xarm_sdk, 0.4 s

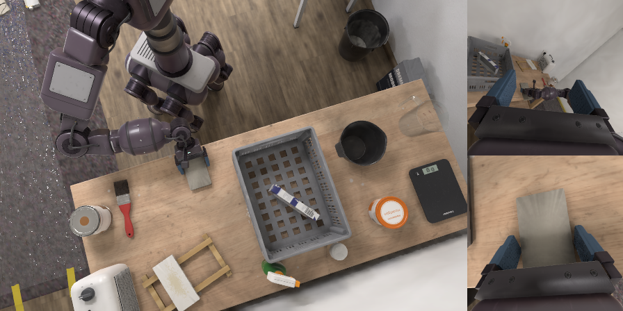R 438 -449 905, 48 -47 -74, -70 -71 0, 94. L 446 -13 1437, 26 -96 -7, -87 -27 41, 94. Camera 633 -509 2096, -6 14 -99, 89 46 1
right.set_servo_cartesian([438.2, -449.0, 905.0, -179.7, -42.5, -44.7])
right.set_gripper_position(849)
left.set_servo_cartesian([446.3, -13.1, 1437.1, 99.8, -65.2, 6.4])
left.set_gripper_position(850)

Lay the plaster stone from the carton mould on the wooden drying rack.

right.set_servo_cartesian([438.4, -449.0, 905.2, -179.6, -42.5, -44.7])
right.set_gripper_position(777)
left.set_servo_cartesian([446.4, -13.3, 1437.2, 99.8, -65.2, 6.4])
